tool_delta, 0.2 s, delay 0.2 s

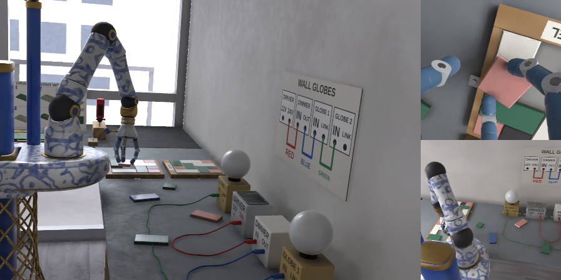R -322 558 2012, 1 97 -26, 2 26 97, 54, tips 0 -45 147, 28 13 150, -27 12 150. Base. Camera 638, 2 22 98, 100 -8 0

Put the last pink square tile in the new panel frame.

R536540503498492469485t500500500i488499497m512498497
